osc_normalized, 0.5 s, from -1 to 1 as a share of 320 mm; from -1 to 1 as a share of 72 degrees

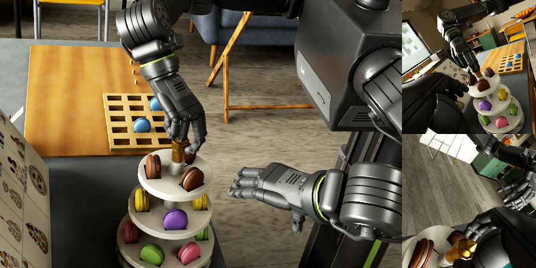R 434 189 274, -1 1 -100, -62 79 1, 34, tips 12 16 104, 20 62 105, 5 63 105, -9 34 55, -18 33 50. L 336 376 298, -3 -36 -93, -66 71 -25, 81, tips 13 10 103, 18 -89 104, 3 -90 105, -11 -90 102, -24 -88 86. Base. Camera 616 906 804, -24 -79 -57, -97 19 14

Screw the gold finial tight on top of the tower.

[0.000, -0.001, 0.001, 0.000, 0.000, 0.000, 0.38, 0.000, 0.013, 0.000, 0.000, -0.016, 0.000, 0.000, -0.013, 0.000, 0.000, 0.000, 0.000, 0.000, 0.000, 0.000, 0.000, -0.002, 0.000, 0.000, 0.000, 0.000, -1.00, 0.000, 0.000, 0.000, 0.000, 0.000, 0.000, 0.000, 0.000, 0.000, 0.000, 0.000, 0.000, 0.000, 0.000, 0.000, 0.000, 0.000, 0.000]
